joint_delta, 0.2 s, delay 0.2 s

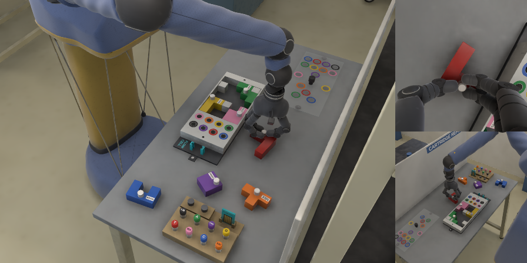R joints 111 16 -126 98 -59 17 -40, 771 -40 882, -3 -2 -100, -87 -49 3, 6, tips 0 -17 158, 15 10 159, -15 13 160. Torso joints 673. Base. Camera 1201 -902 1916, -43 52 -74, 76 65 1

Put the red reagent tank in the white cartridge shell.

R528507515510480523500494t500505497i500497498m500494497
